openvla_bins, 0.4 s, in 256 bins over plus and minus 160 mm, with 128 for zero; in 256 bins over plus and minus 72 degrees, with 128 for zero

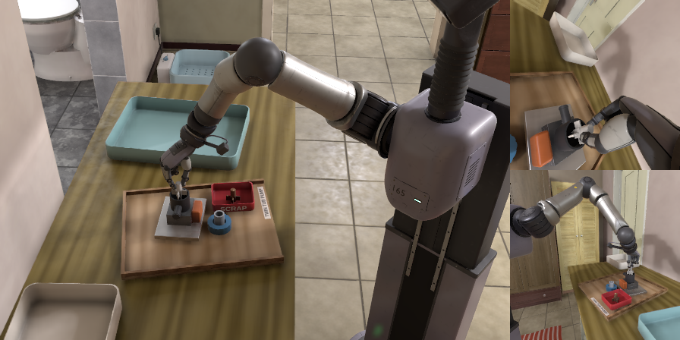R -190 34 1484, -1 79 62, -90 26 -35, 4, tips 13 26 104, 14 47 105, 6 38 53, -9 36 48. Base. Camera 1070, 1 -79 -62

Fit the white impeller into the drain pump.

128 131 130 128 128 128 0 128 128 128 128 128 128 128 128 128 128 128 128 128 128 128
